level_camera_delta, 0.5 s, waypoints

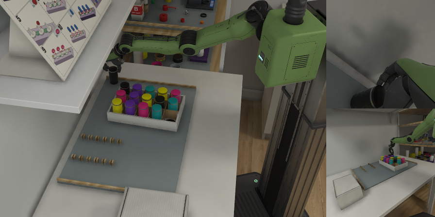R -244 1200 1657, 9 97 25, -95 0 32, 47, tips 15 16 124, 23 77 126, 6 77 125, -10 40 66. Base. Camera 1293, 0 66 75, 100 0 0

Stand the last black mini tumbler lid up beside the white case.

R499502501500500500478t500501500i500495500m500490500r500501499 B500500500
